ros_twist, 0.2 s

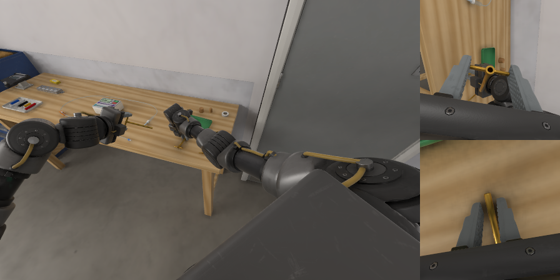R 723 -282 14, 14 -22 -97, -84 -54 0, 19. L 682 -41 271, 67 -49 -55, 16 -63 76, 49. Camera 116 -44 672, 57 -38 -73, -55 -83 0

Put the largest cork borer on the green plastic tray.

right_twist: {linear: {x: 0.000, y: 0.000, z: 0.000}, angular: {x: 0.00, y: 0.00, z: 0.00}}
right_gripper: {position: 0.000}
left_twist: {linear: {x: 0.000, y: 0.000, z: 0.000}, angular: {x: 0.00, y: 0.00, z: 0.00}}
left_gripper: {position: 0.039}
